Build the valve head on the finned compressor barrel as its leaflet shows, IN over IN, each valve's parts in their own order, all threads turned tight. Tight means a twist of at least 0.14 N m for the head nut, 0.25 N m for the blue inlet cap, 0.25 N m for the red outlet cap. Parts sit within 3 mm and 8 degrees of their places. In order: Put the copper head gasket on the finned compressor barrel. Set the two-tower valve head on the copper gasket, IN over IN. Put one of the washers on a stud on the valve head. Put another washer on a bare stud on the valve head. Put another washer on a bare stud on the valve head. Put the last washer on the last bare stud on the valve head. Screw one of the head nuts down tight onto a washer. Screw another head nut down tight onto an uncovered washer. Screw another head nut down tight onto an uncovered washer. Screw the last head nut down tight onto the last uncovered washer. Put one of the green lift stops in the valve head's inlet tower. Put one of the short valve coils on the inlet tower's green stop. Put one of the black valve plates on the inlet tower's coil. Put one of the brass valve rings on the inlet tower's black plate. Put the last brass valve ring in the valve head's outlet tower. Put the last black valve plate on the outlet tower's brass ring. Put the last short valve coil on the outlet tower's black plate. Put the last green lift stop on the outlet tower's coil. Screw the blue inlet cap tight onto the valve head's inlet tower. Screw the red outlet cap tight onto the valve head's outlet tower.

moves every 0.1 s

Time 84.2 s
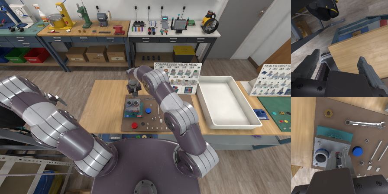C555 R477672374500600500592500539014e508577324 L350663336500600500553500585094e398566302 E500555

B500510500
B500510500
B500509500
B500508500
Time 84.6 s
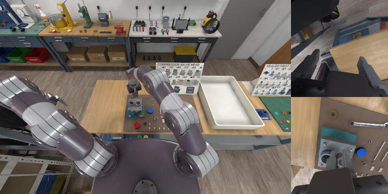C555 R477672374500600500592500539014e508577324 L350663336500600500553500585094e398566302 E500555

B500508500
B500507500
B500506500
B500506500
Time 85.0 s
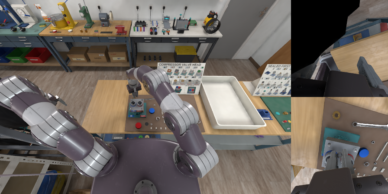C555 R477672374500600500592500539014e509577324 L350663336500600500553500585094e398566302 E500555

B500505500
B500504500
hold
B500501500
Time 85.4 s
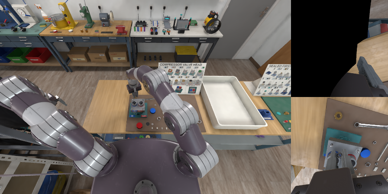C555 R477672374500600500592500539014e509577324 L350663336500600500553500585094e398566302 E500555

hold
B500501499
B500502499
B500502500
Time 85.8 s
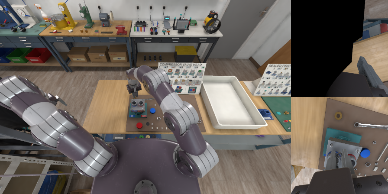C555 R477672374500600500592500539014e508577324 L350662336500600500553500585094e397566302 E500555

B500503501
B500504500
B500505500
B500505500
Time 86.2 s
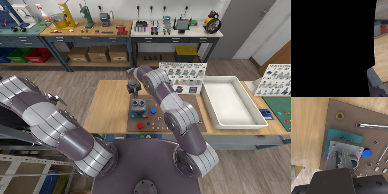C555 R477672374500600500592500539014e508577324 L350663336500600500553500585094e397566302 E500555

B500505500
B500504500
B500504500
B500504500
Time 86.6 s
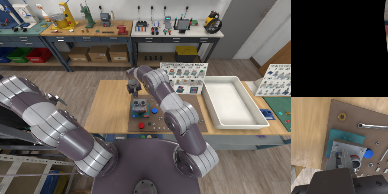C555 R477672374500600500592500539014e508577324 L350663336500600500553500585094e398566302 E500555

B500503500
B500502500
hold
hold
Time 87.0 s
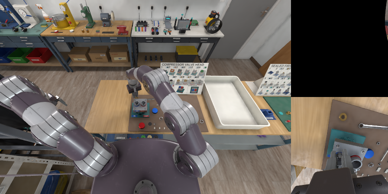C555 R477672374500600500592500539014e508577324 L350663336499600500553500585094e397566302 E500555

hold
L501499499500500500500
hold
hold
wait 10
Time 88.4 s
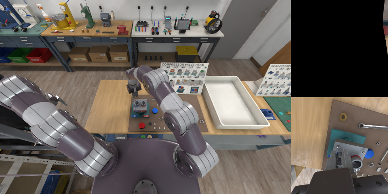C555 R477672374500600500592500539014e508577324 L350663336499600500553501585094e398566302 E500555

hold
hold
R500509498 L512499499500502500500
R499517498 L525499500500504500500
R500512499 L536498501500506500500
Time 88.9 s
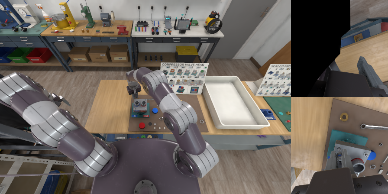C555 R477676374501600500592500539014e508580325 L356663337499600500556501583094e401563303 E500555

R501503499500499501500 L544498501500508500500
R501499498 L548498500500510500500
L550499500500512499500
L549499500500513499500
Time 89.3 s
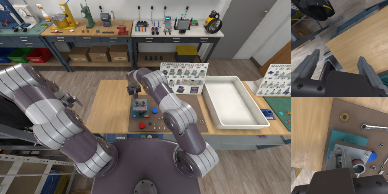C555 R476676374500600500592500540014e507580325 L378663337499600500569501572094e411555303 E500555

L549499501500513499500
L550499501500513499500
L551499501500512499500
L550499500500511499500
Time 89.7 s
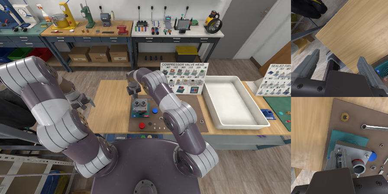C555 R476677374500600500592500540014e507580325 L399663338499600500582501558094e423549303 E500555

L548499500500510499500
L540499501500508499500
L531499501500505499500
L517499500
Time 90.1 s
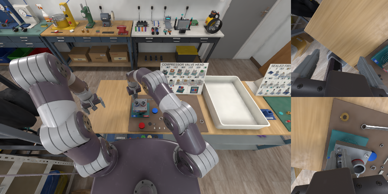C555 R476677374500600500592500540014e507580325 L414663339499600500587501549094e432547303 E500555

L506499499500501499500
hold
hold
hold
hold
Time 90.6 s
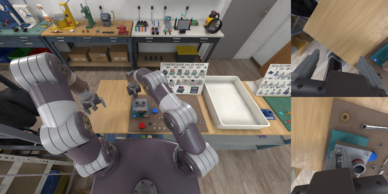C555 R476677374500600500592500540014e507580325 L415663339500600500588500548094e432546303 E500555

R502499499
R502498499
hold
hold
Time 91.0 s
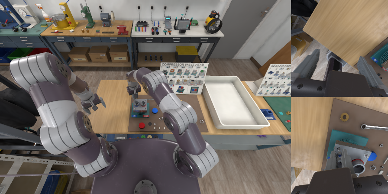C555 R476676374500600500592500540014e507580325 L415663339500600500588500548094e432546303 E500555

hold
R501503498500500500494
R500507498
R500508499
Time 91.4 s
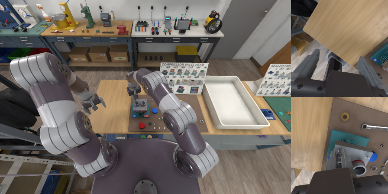C555 R476678374500600500592500540014e507581325 L415663339500600500588500548094e432546303 E500555

R501507499
R501505499501500500504
R501504499
R501504499
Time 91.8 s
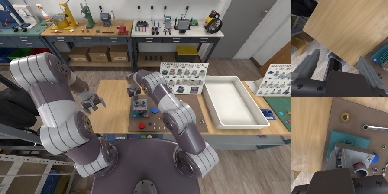C555 R476681374500600500592500540014e506583326 L415663339500600500588500548094e432546303 E500555

R501504499
hold
hold
hold
R501501499
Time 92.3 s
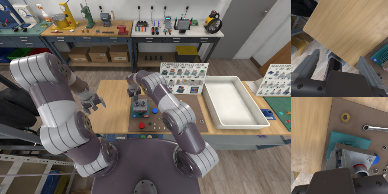C555 R476682374500600500592500540014e506584326 L415663339500600500588500548094e432546303 E500555

R501503499
R501503499
R501502499
hold
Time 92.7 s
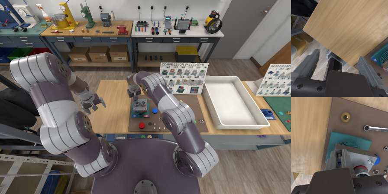C555 R476684374500600500592500540014e506585326 L415663339500600500588500548094e432546303 E500555

hold
hold
R501499499500500500510
R501499499500500500509
hold
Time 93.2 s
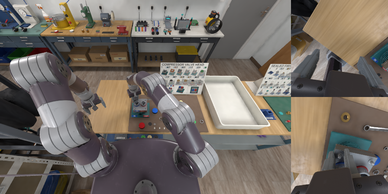C555 R476684374500600500592500540023e506585326 L415663339500600500588500548094e432546303 E500555

hold
R501497499
R501494498
R501488498
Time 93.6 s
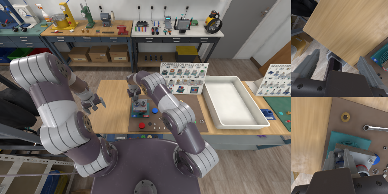C555 R476683374500600500592500540023e506584326 L415663339500600500588500548094e432546303 E500555

R501481499
R501482499
R502490499
hold
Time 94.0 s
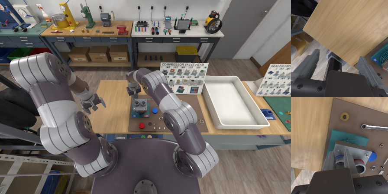C555 R476677374500600500592500540023e507580325 L415663339500600500588500548094e432546303 E500555

hold
hold
R507491499500499500500
R516484499500496500500
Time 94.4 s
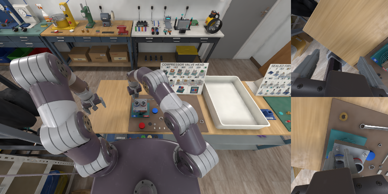C555 R478674374500600500591500542023e508579325 L415663339500600500588500548094e432547303 E500555

R530488500500490500500
R542497501500484500500
R549504502499480500500
R550509502500477500500
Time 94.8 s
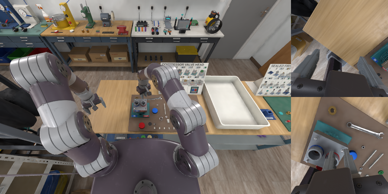C555 R496674375500600500577500564023e517573326 L415663339500600500588500548094e432547303 E500555

R550512501500474500500
R549513501500473499500
R546519501500474499500
R541526501500475500500
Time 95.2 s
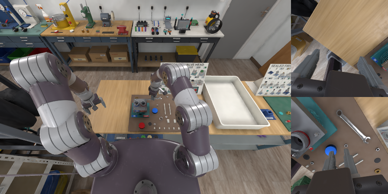C555 R517682376500600500546500589023e528573329 L415663339500600500588500548094e432547303 E500555

R532535501501477500500
R521540501501481499500
R511537500501487499500
R504529499501494500500
